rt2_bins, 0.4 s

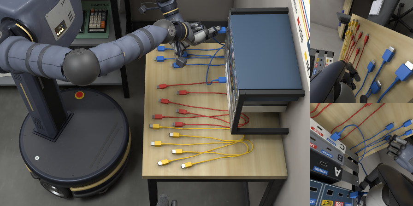R 595 178 242, 71 71 -1, -28 27 -92, 0, tips 9 36 124, 17 53 126, 6 45 63, -10 42 56, -22 41 51. L 465 227 44, 47 18 -87, -36 93 0, 19, tips 17 -23 107, 17 -71 108, 6 -43 74, -10 -41 66, -21 -39 60. Camera 886 -827 1394, -26 49 -84, 90 43 -3

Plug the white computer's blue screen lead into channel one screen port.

0 134 130 128 133 133 127 255 128 128 128 128 128 128 128 128 128 128 128 128 128 128 128 128 128 128 128 128 128 204 128 128 128 128 128 128 128 128 128 128 128 128 128 128 128
